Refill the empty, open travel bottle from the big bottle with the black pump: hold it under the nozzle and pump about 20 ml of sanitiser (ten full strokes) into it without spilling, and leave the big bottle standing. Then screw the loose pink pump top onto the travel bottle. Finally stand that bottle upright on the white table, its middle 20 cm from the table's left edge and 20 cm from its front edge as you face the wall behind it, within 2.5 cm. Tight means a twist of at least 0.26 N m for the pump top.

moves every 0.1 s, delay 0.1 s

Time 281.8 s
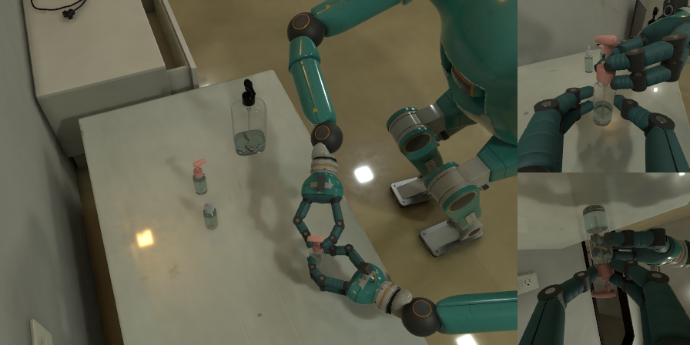C554 R532727369488533406598486483013t500485645i512516646m488514646e530692496 L534738364425521563564498577025t500521645i512479647m488479647e650709335

hold
hold
hold
hold
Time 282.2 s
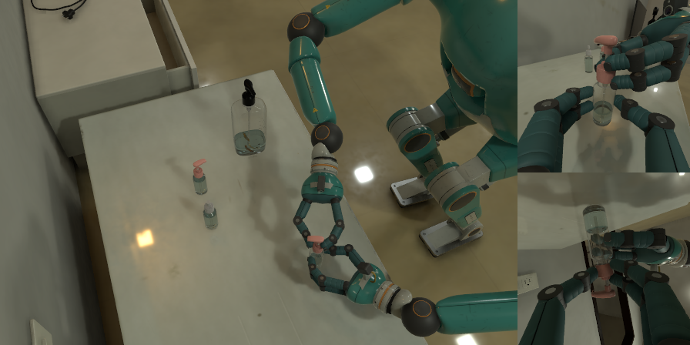C554 R532727369488533406598486483013t500485645i512516646m488514646e530692496 L534738364425521563564498577025t500521645i512479647m488479647e650709335

hold
hold
hold
hold
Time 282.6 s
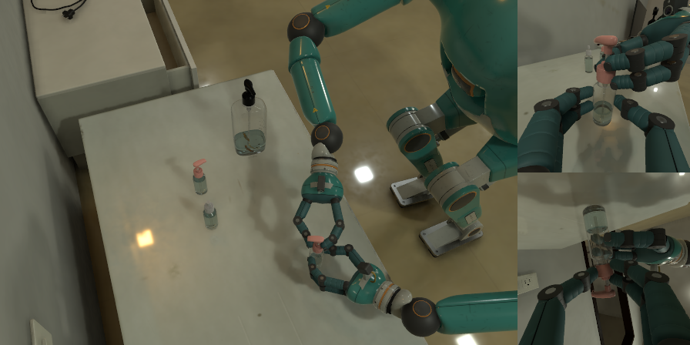C554 R532727369488533406598486483013t500485645i512516646m488514646e530692496 L534738364425521563564498577025t500521645i512479647m488479647e650709335

hold
hold
hold
hold
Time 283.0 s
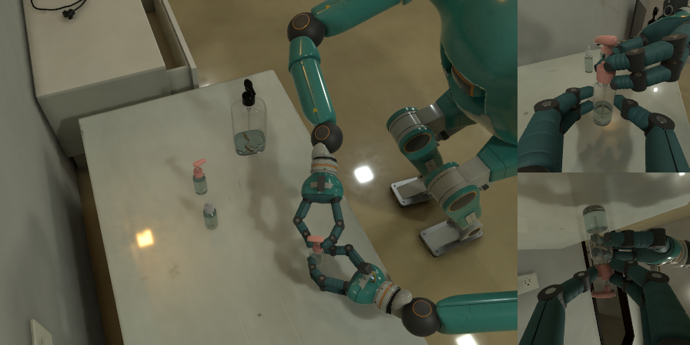C554 R532727369488533406598486483013t500485645i512516646m488514646e530692496 L534738364425521563564498577025t500521645i512479647m488479647e650709335

hold
hold
hold
hold
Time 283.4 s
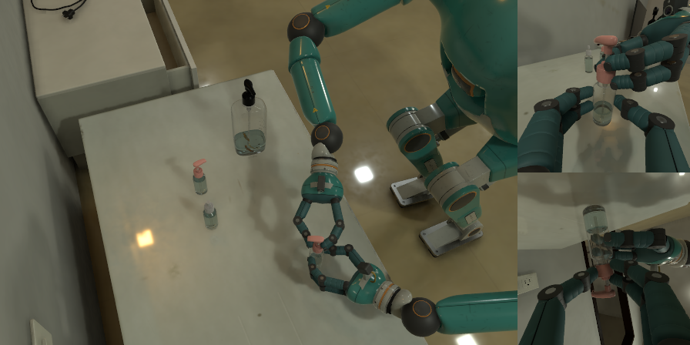C554 R532727369488533406598486483013t500485645i512516646m488514646e530692496 L534738364425521563564498577025t500521645i512479647m488479647e650709335

hold
hold
hold
hold
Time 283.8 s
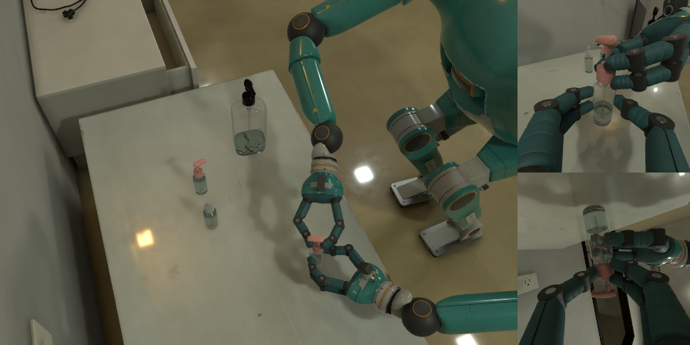C554 R532727369488533406598486483013t500485645i512516646m488514646e530692496 L534738364425521563564498577025t500521645i512479647m488479647e650709335

hold
hold
hold
hold
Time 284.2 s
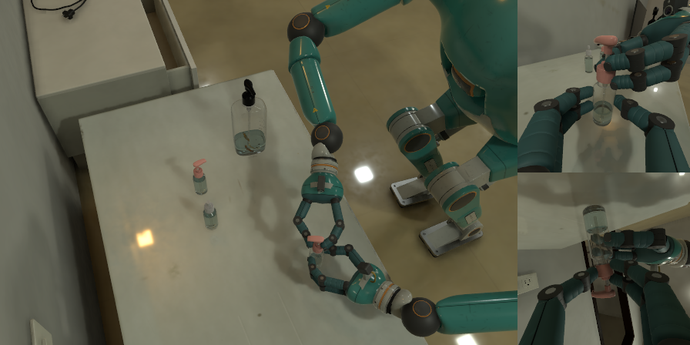C554 R532727369488533406598486483013t500485645i512516646m488514646e530692496 L534738364425521563564498577025t500521645i512479647m488479647e650709335

hold
hold
hold
hold
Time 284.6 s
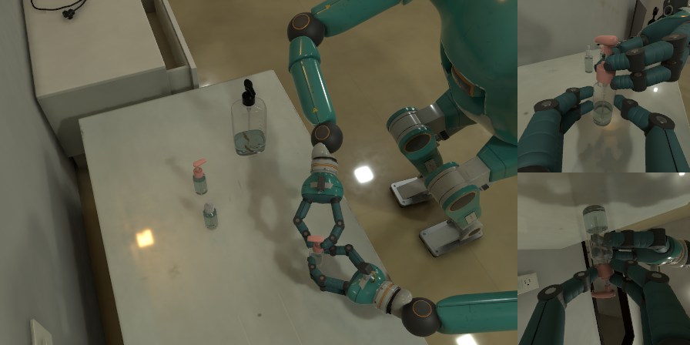C554 R532727369488533406598486483013t500485645i512516646m488514646e530692496 L534738364425521563564498577025t500521645i512479647m488479647e650709335

hold
hold
hold
hold
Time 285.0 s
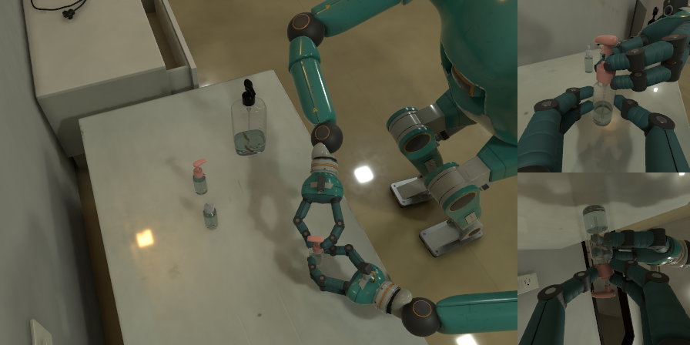C554 R532727369488533406598486483013t500485645i512516646m488514646e530692496 L534738364425521563564498577025t500521645i512479647m488479647e650709335

hold
hold
hold
hold
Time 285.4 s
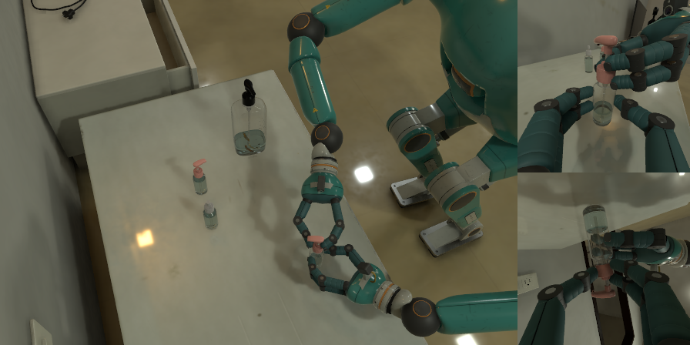C554 R532727369488533406598486483013t500485645i512516646m488514646e530692496 L534738364425521563564498577025t500521645i512479647m488479647e650709335

hold
hold
hold
hold
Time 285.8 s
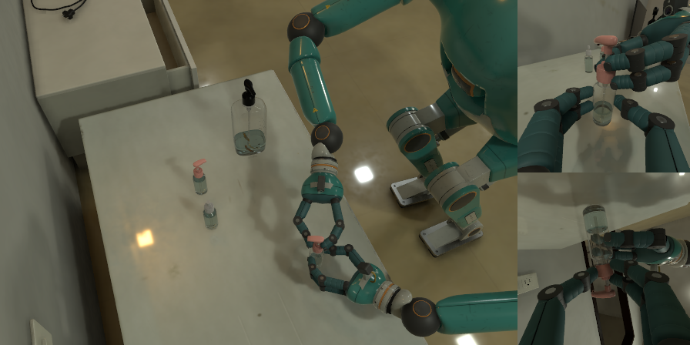C554 R532727369488533406598486483013t500485645i512516646m488514646e530692496 L534738364425521563564498577025t500521645i512479647m488479647e650709335

hold
hold
hold
hold
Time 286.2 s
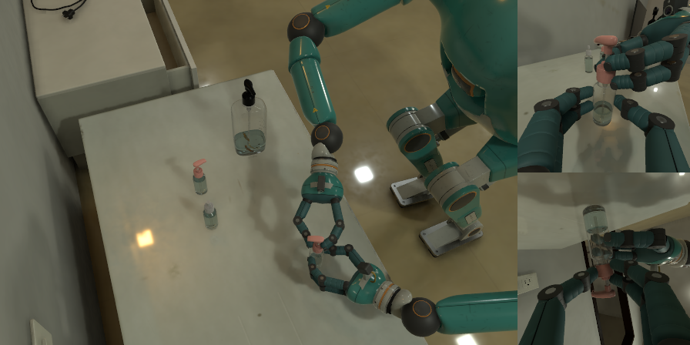C554 R532727369488533406598486483013t500485645i512516646m488514646e530692496 L534738364425521563564498577025t500521645i512479647m488479647e650709335

hold
hold
hold
hold
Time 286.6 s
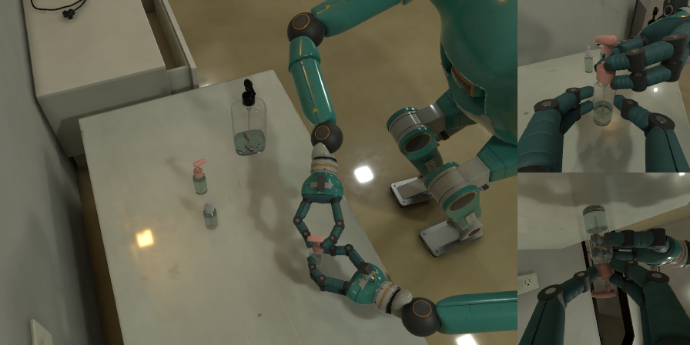C554 R532727369488533406598486483013t500485645i512516646m488514646e530692496 L534738364425521563564498577025t500521645i512479647m488479647e650709335

hold
hold
hold
hold
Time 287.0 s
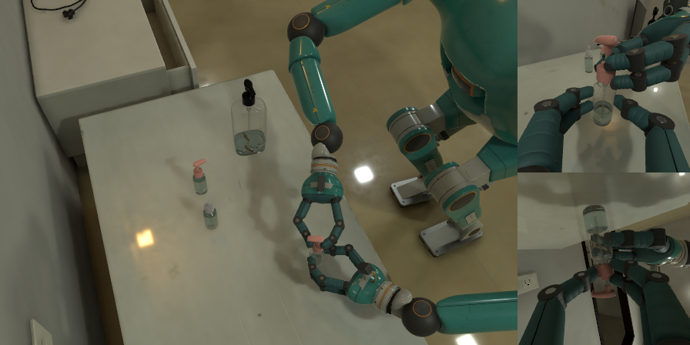C554 R532727369488533406598486483013t500485645i512516646m488514646e530692496 L534738364425521563564498577025t500521645i512479647m488479647e650709335

Li500510496m500511496
hold
hold
hold
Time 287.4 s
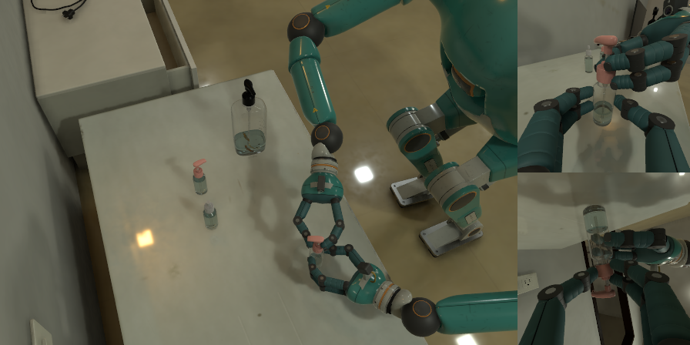C554 R533727369488533406598486483013t500485645i512516646m488514646e530692496 L534738364425521563564498577025t500521645i512480646m488479646e650709335

hold
hold
hold
hold
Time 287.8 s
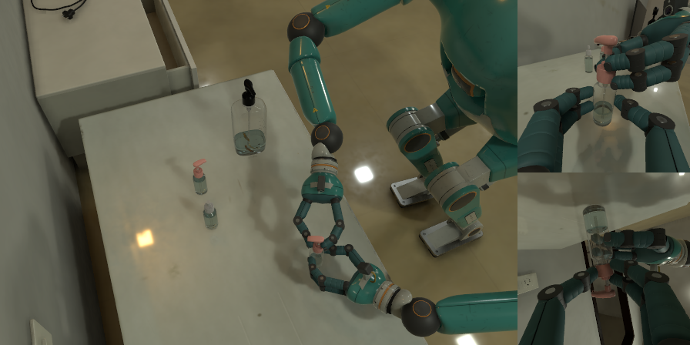C554 R533727369488533406598486483013t500485645i512516646m488514646e530692496 L534738364425521563564498577025t500521645i512480646m488479646e650709335

hold
hold
hold
hold
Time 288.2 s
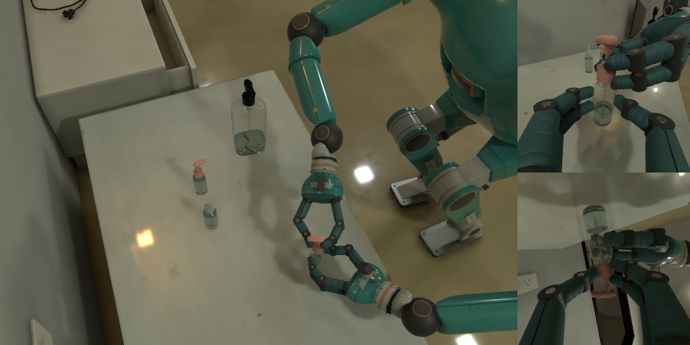C554 R533727369488533406598486483013t500485645i512516646m488514646e530692496 L534738364425521563564498577025t500521645i512480646m488479646e650709335

hold
hold
hold
hold
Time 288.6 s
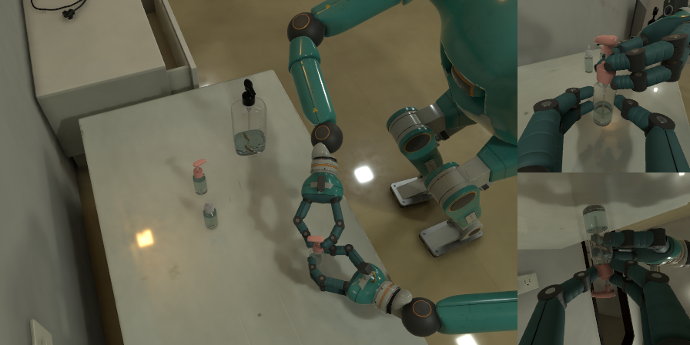C554 R533727369488533406598486483013t500485645i512516646m488514646e530692496 L534738364425521563564498577025t500521645i512480646m488479646e650709335

hold
hold
hold
hold
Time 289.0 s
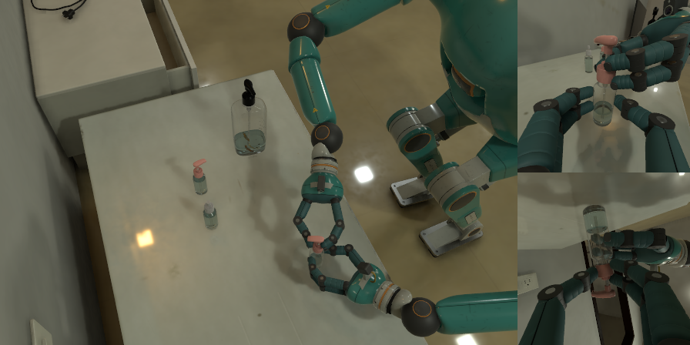C554 R533727369488533406598486483013t500485645i512516646m488514646e530692496 L534738364425521563564498577025t500521645i512480646m488479646e650709335

hold
hold
hold
hold
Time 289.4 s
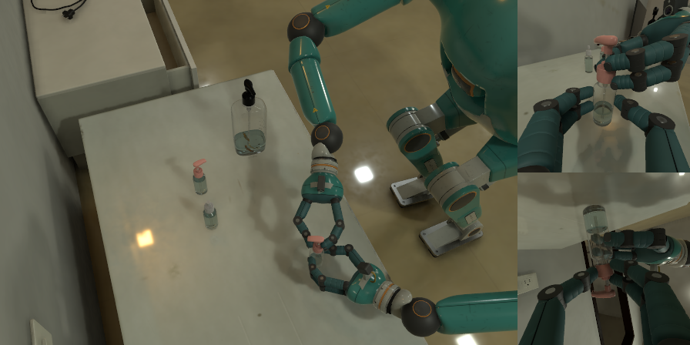C554 R533727369488533406598486483013t500485645i512516646m488514646e530692496 L534738364425521563564498577025t500521645i512480646m488479646e650709335

hold
hold
hold
hold
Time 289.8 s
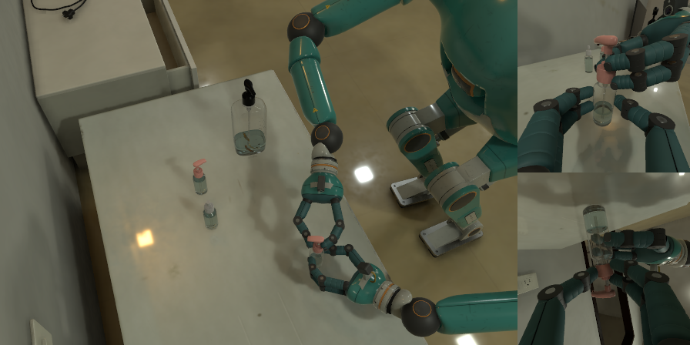C554 R533727369488533406598486483013t500485645i512516646m488514646e530692496 L534738364425521563564498577025t500521645i512480646m488479646e650709335

hold
hold
hold
hold
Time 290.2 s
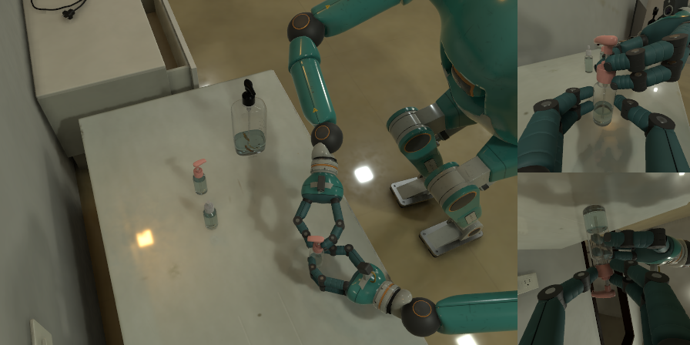C554 R533727369488533406598486483013t500485645i512516646m488514646e530692496 L534738364425521563564498577025t500521645i512480646m488479646e650709335

R500500500i500490496m500492497
R500499500t500505498i500495499m500497499 Lt500481492i500514496m500515495
Rt500499500i500501500m500501500 Lt500480491i500515495
Rt500498500i500502500m500502500 Lt500479491i500516495m500516494
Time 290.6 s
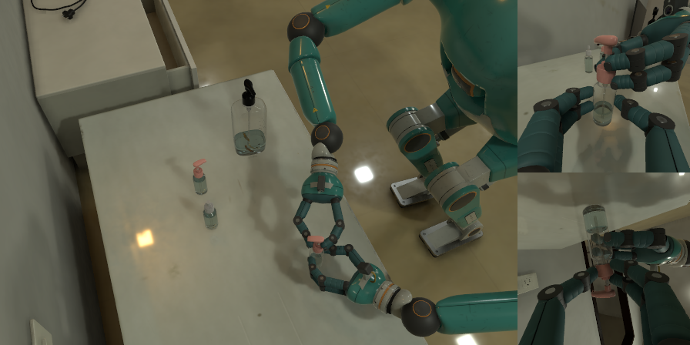C554 R533727369488533406598486483014t500484645i512516646m488514646e530692496 L534738364425521563564498577024t500521645i512480646m488480646e650709335

R501499499503499501500t500497500i500503500m500503500 L500500500499500501500m500517494
R501499499507498502500t500496500i500504500m500504500 L500500500498500501500
R500498499511497503500t500490500i500509500m500511500 L500500499496500500500e500493496
R500497498516496505500t500488500i500511500m500512500 L500500498494500500500e500490494
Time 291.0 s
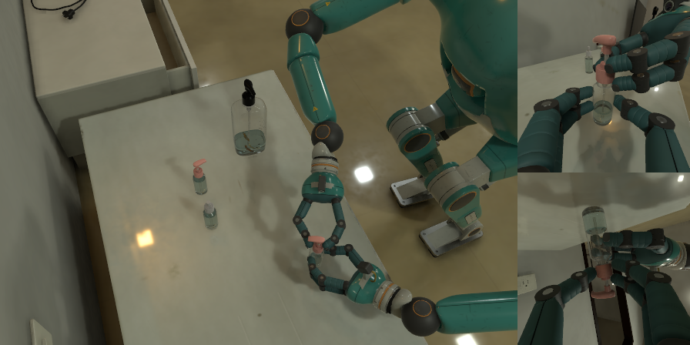C554 R533727369489537408598489484020t500481645i512519647m488517646e528686494 L534737364425521562564500577024t500520645i512479646m488480646e650709335

R500496497520493509500 L500499498493500501500
R500496497522491511500 L500499498492500502500
R498496498519491511500 L500499498493500502500
R498497498516491509500m500501500 L500500498494500501500
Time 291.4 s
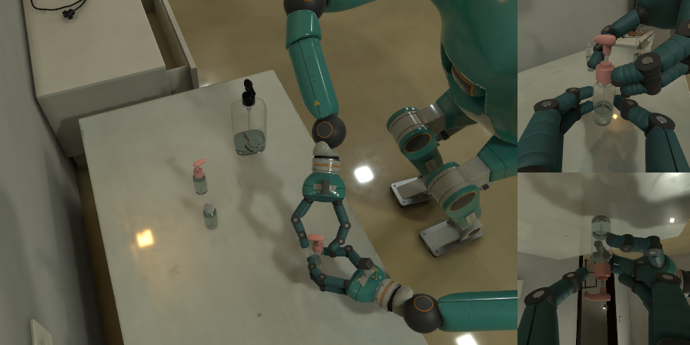C554 R533727368492560420600504492042t500470645i512529647m488529646e527657480 L533737363424527560564509577024t500520645i512479646m488480646e651705333

R500499499514490508500 L500500498494500500500
R501498498513490508500 L500499498495500501500
R500498498510491508500 L500499499496500501500
R498496498507493507500 L500500499497500500500
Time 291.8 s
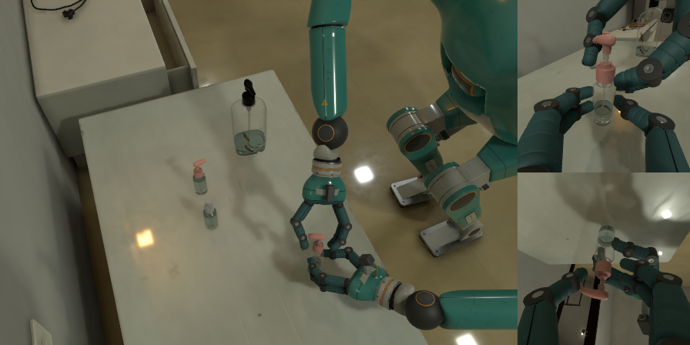C554 R533726367493575435598519512044t500469645i512530647m488529646e547628457 L533737362424531557563517576024t500520645i512479646m488480646e651703331

R499499500506493505500e527489480 L500500500497500500500
R500500500506493504500e513497490 L500499500497500501500
R500501501506493504500e505500496 L500499499497500500500
R499500500506493505500e503501497 L500499499497500500500
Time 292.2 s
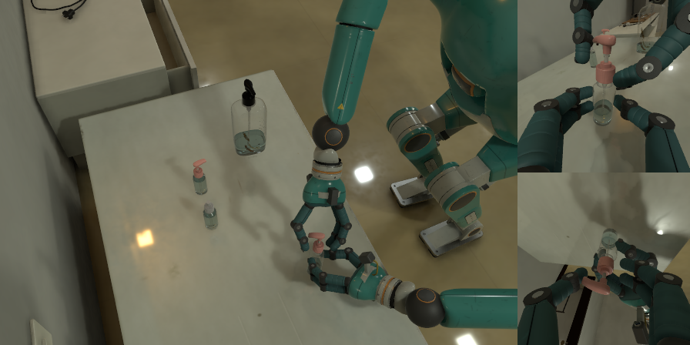C554 R533726367494580440594524523044t500469645i512530647m488529646e554625451 L533737362424533556563520575024t500520645i512479646m488480646e651701331

R500500500506493505500 L500500499
R500500499505493505500e504501496 L500500499498500501500
R500500499506489507500 L499499499496500501500
R500500498510477512500e502507495 L499499499493500501500
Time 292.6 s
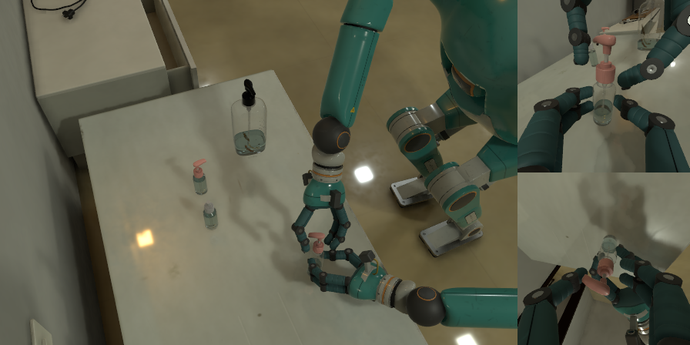C554 R533726367494584446589528535044t500469645i512530647m488529646e556626450 L533737361424534554563523574024t500520645i512479646m488480646e651700330

R501500498512466518500e496509500 L500498497491500501500
R500500499509460521500e487510507 L500498497490500502500
R499500500504458522500e480510513 L499497498491500502500
R499501501500458523500e475511517 L500499499493500501500
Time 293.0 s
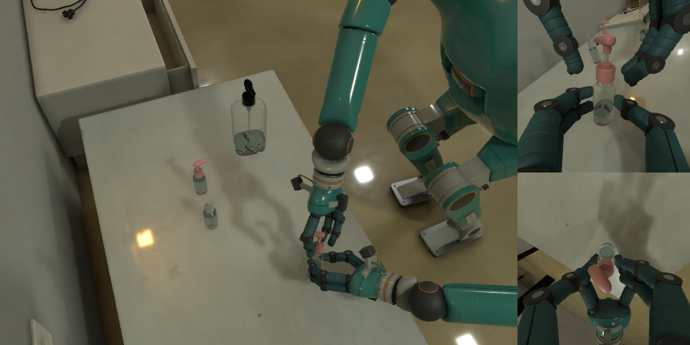C554 R533726367495590457556538574044t500469645i512530647m488529646e554629450 L533736360423539550562534570024t500520645i512479646m488480646e651696327

R500500501498458523500e473511520 L500499498494500501500
R500499501498458523500 L500499499495500501500
R500501501500459523500
R501500500501459524500
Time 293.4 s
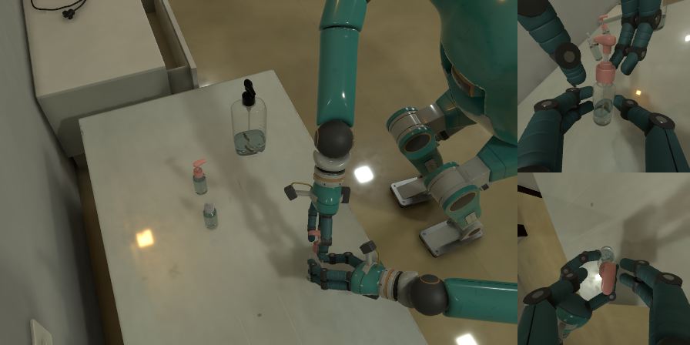C554 R533726367494588452487547587044t500469645i512530647m488529646e545634457 L533736360422543546562541567024t500520645i512479646m488480646e651692325

R501501500503459523500
R500501501503459523500
R500500501503459523500
R501500501503459524500
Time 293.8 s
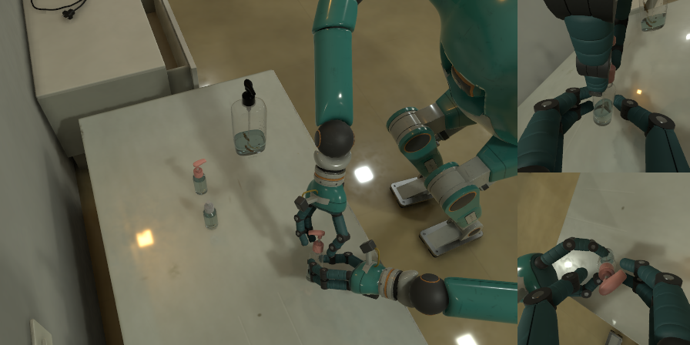C554 R533726367494587450420525554044t500469645i512530647m488529646e540638461 L533736360422543546562542567024t500520645i512479646m488480646e651691325

R500501500503459524500
R500501501504459523500
R500500501504459523500
R500500501503458523500e497504503
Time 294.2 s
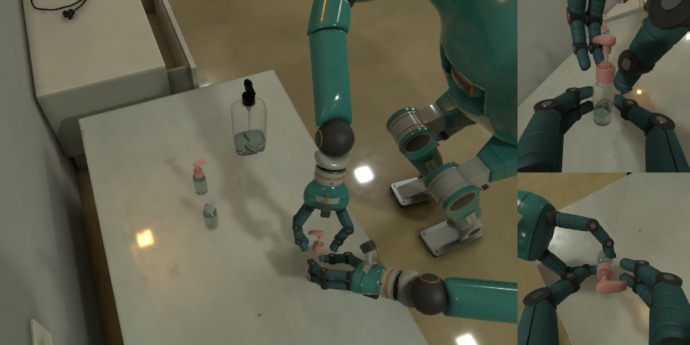C554 R533726367493587451400495504044t500469645i512530647m488529646e538640462 L533736360422543546562542567024t500520645i512479646m488480646e651691325

R500501501503458523500
R499501500503459524500
R499501500503459523500
R500500500503459523500
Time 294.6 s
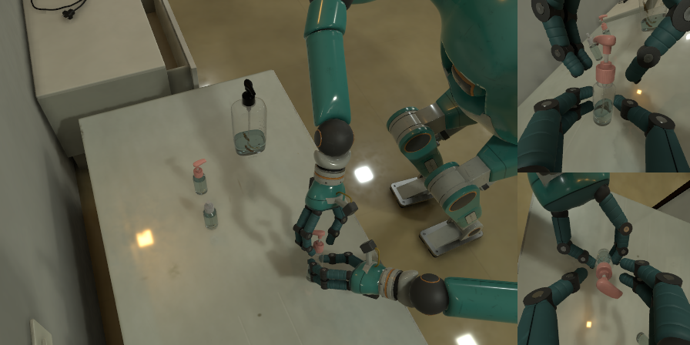C554 R533726367493587451424463446044t500469645i512530647m488529646e537642464 L533736360422543546562542567024t500520645i512479646m488480646e651691326

R500500501503461522500
R500500501503469518500
R499500500502479512500
R500500500501489506500
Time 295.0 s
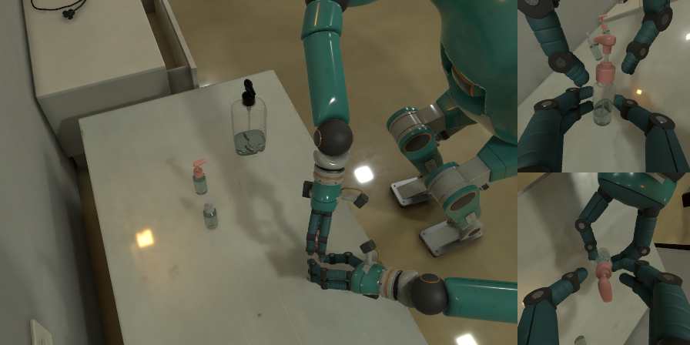C554 R533726368494587451478451416044t500469645i512530647m488529646e536645465 L533736360422543546562542567024t500520645i512479646m488480646e651691326

hold
R500500500
hold
hold
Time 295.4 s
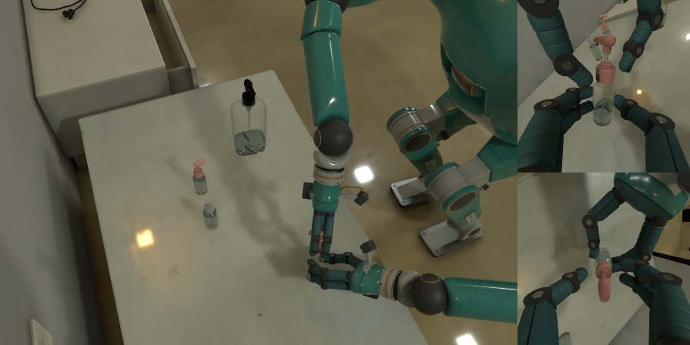C554 R533726368494587451489450414044t500469645i512530647m488529646e535645465 L533736360422543546562542567024t500520645i512479646m488480646e651691326

hold
hold
hold
hold
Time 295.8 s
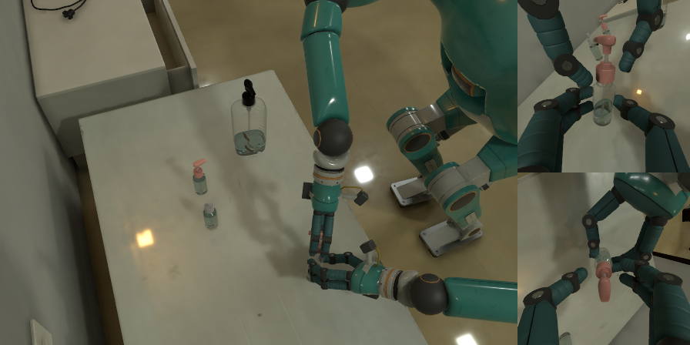C554 R533726368494587451489450414044t500469645i512530647m488529646e535645465 L533736360422543546562542567024t500520645i512479646m488480646e651691326

hold
hold
hold
hold
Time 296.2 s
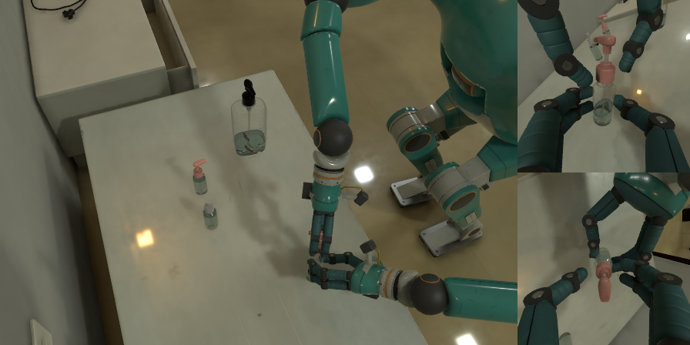C554 R533726368494587451489450414044t500469645i512530647m488529646e535645465 L533736360422543546562542567024t500520645i512479646m488480646e651691326

hold
hold
hold
hold
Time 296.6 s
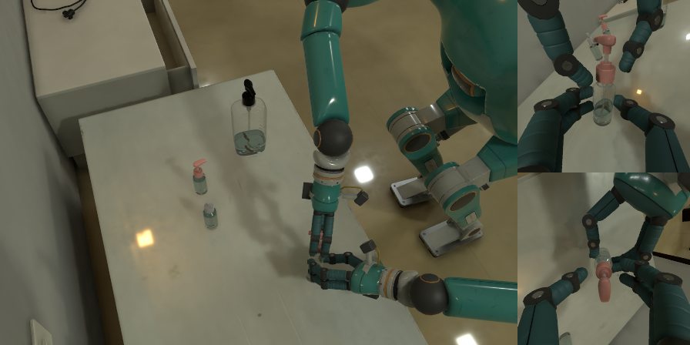C554 R533726368494587451489450414044t500469645i512530647m488529646e535645465 L533736360422543546562542567024t500520645i512479646m488480646e651691326

hold
hold
hold
hold
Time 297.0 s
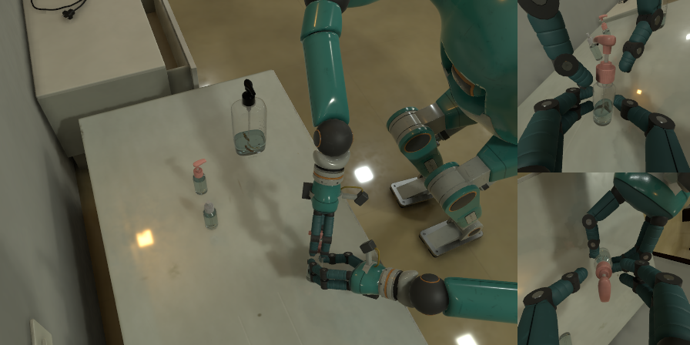C554 R533726368494587451489450414044t500469645i512530647m488529646e535645465 L533736360422543546562542567024t500520645i512479646m488480646e651691326

hold
hold
hold
hold
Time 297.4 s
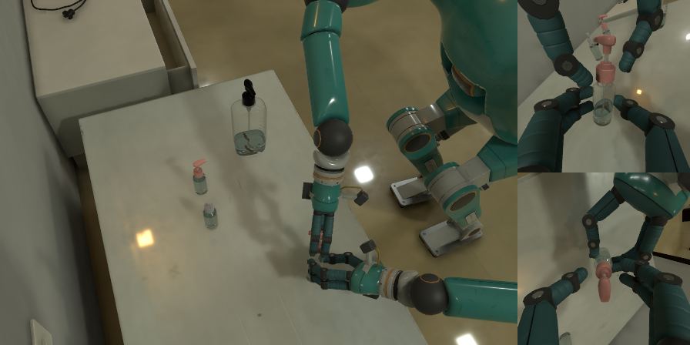C554 R533726368494587451489450414044t500469645i512530647m488529646e535645465 L533736360422543546562542567024t500520645i512479646m488480646e651691326

hold
hold
hold
hold
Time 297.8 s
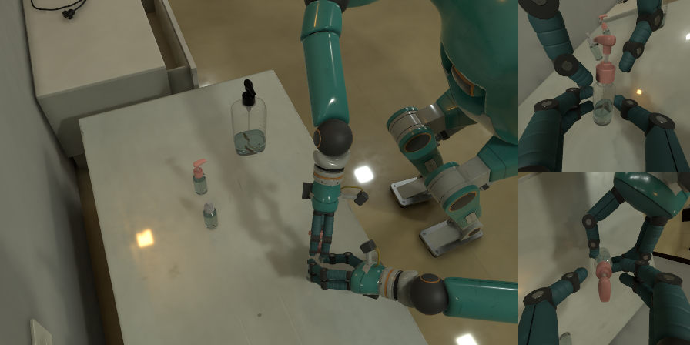C554 R533726368494587451489450414044t500469645i512530647m488529646e535645465 L533736360422543546562542567024t500520645i512479646m488480646e651691326

hold
hold
hold
hold
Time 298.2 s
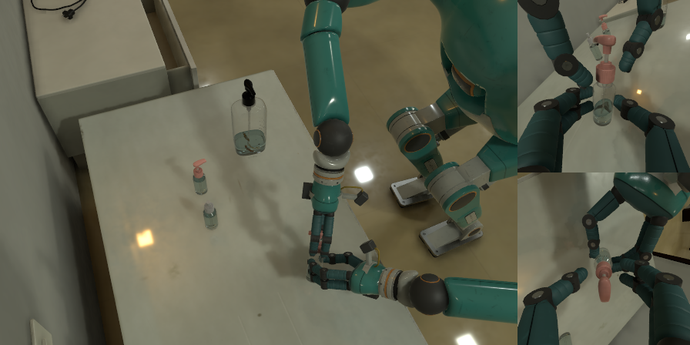C554 R533726368494587451489450414044t500469645i512530647m488529646e535645465 L533736360422543546562542567024t500520645i512479646m488480646e651691326

hold
hold
hold
hold
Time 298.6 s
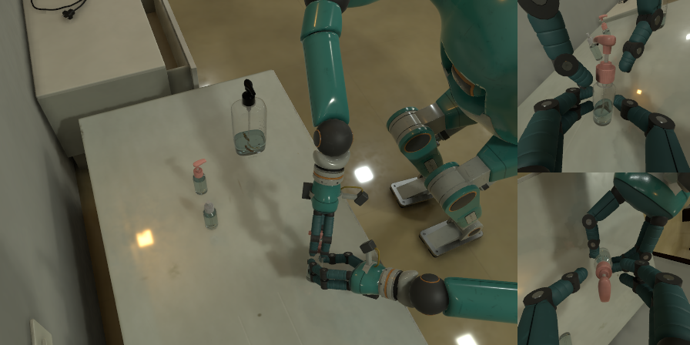C554 R533726368494587451489450414044t500469645i512530647m488529646e535645465 L533736360422543546562542567024t500520645i512479646m488480646e651691326

hold
hold
Lt500481493i500517494
hold
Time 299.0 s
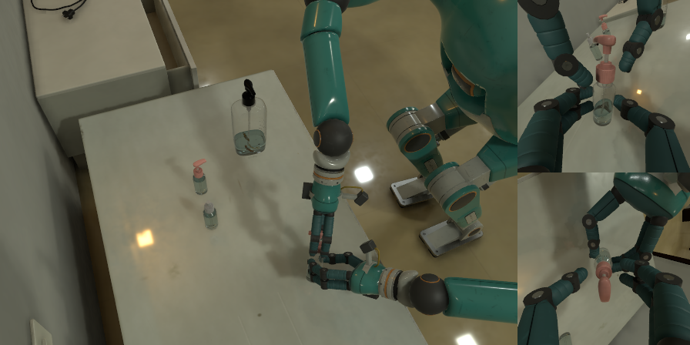C554 R533726368494587451489450414044t500469645i512530647m488529646e535645465 L533736360422543546562542567024t500520645i512479646m488480646e651691326

hold
hold
hold
hold
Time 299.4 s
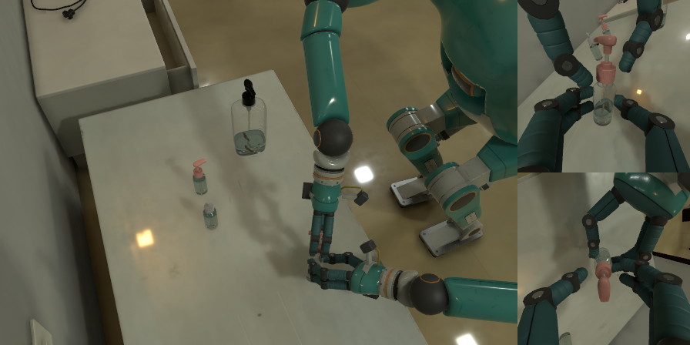C554 R533726368494587451489450414044t500469645i512530647m488529646e535645465 L533736360422543546562542567024t500521645i512480646m488480646e651691326

hold
hold
hold
hold
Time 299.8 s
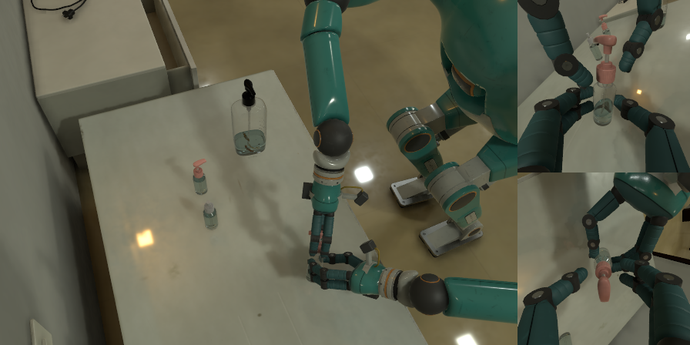C554 R533726368494587451489450414044t500469645i512530647m488529646e535645465 L533736360422543546562542567024t500521645i512480646m488480646e651691326

hold
hold
hold
hold
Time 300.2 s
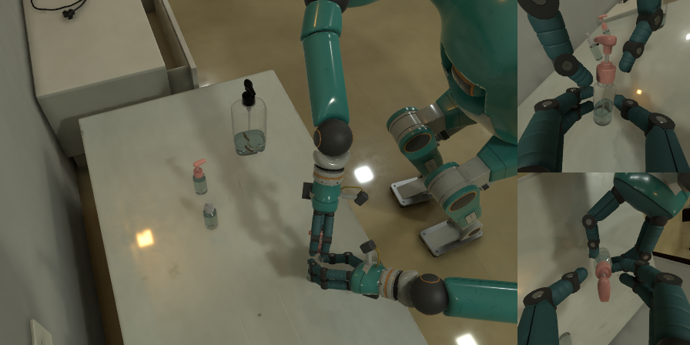C554 R533726368494587451489450414044t500469645i512530647m488529646e535645465 L533736360422543546562542567024t500521645i512480646m488480646e651691326

hold
hold
hold
hold
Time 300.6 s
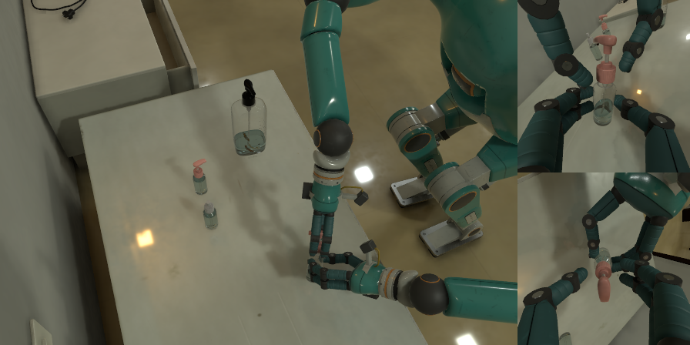C554 R533726368494587451489450414044t500469645i512530647m488529646e535645465 L533736360422543546562542567024t500521645i512480646m488480646e651691326

hold
hold
hold
hold
